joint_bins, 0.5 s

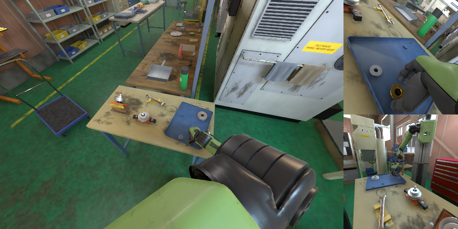R joints -29 32 113 -54 50, 328 -337 879, 0 0 -100, 90 -45 0, 44, tips 15 17 125, 24 77 125, 6 77 126, -10 40 66. Torso joints 868. Base. Head -32 54. Camera 112 -39 1614, 50 -31 -80, -53 -85 0

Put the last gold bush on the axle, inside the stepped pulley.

128 128 128 128 128 84 128 134 128 128 124 128 128 123 128 128 128 128 128 128 128 128 128 128
